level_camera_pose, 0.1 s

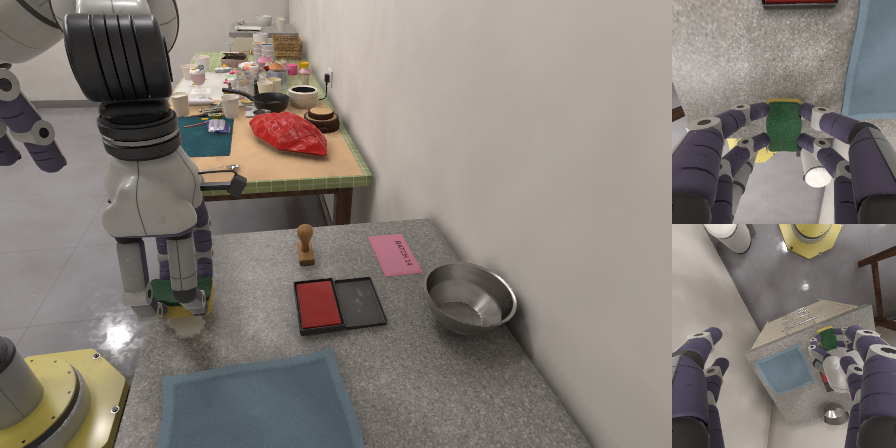R -355 176 260, 0 100 0, 20 0 98, 202, tips 30 -117 235, 29 116 235, -29 116 235, -29 -116 235. L -226 425 421, -1 100 0, 16 0 -99, 47, tips 29 36 234, 29 -36 234, -29 -36 234, -29 36 234. Camera 1352, 2 57 82, 100 -4 0
R411544315500600500520500598202t500500500i500500500m500500500r500500500 L443606355499600500516500401047t500500500i500500500m500500500r500500500

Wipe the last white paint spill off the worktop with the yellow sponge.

L444610352500600500517500401032t500498500i500503499m500505499r500497499
